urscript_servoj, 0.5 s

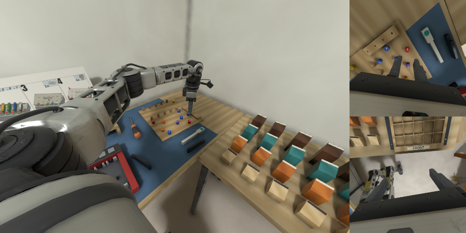R joints 34 101 -13 119 -71 103 -153, 294 -407 247, 0 0 -100, 0 -100 0, 110. L joints 88 41 -87 59 -92 91 -42, 567 332 112, -1 0 -100, -87 -50 1, 31. Torso joints 394. Base. Head 40 37. Camera 107 56 461, 61 51 -61, 64 -77 0
servoj([0.5926, 1.7696, -0.2334, 2.0785, -1.2412, 1.8036, -2.6764]) # right
rq_move(0) # right
servoj([1.5353, 0.7141, -1.5259, 1.0249, -1.5990, 1.5803, -0.7369]) # left
rq_move(183) # left
set_torso([0.394])
set_base([0.000, 0.000, 0.0000])
set_head([0.6989, 0.6499])

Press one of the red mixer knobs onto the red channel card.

servoj([0.5934, 1.7703, -0.2352, 2.0781, -1.2405, 1.8030, -2.6772]) # right
servoj([1.4373, 0.6921, -1.5412, 0.9864, -1.6257, 1.4684, -0.7386]) # left
set_base([0.000, 0.000, 0.0001])
